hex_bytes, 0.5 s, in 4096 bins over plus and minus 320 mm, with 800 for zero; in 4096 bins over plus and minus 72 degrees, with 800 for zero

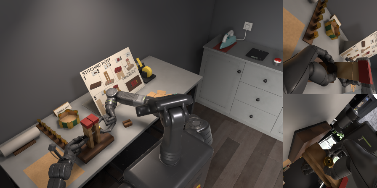R -215 895 858, -64 0 -77, 72 34 -60, 25, tips 14 27 124, 24 67 125, 6 67 125, -10 41 58, -21 41 52. L -279 894 780, 65 1 76, 65 -52 -55, 25, tips 16 -26 124, 24 -66 125, 6 -67 125, -10 -41 57, -21 -40 52. Base. Camera 1000, 0 61 79, 100 0 0

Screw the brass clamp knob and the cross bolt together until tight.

8008017FF7FD8024A1ACE7EA7B280F80682B80780183080B8027FC8077FF7FA8048047FD7FF80380149CAB980883F80B8057D18097FF7D380C801808811800800800800800800
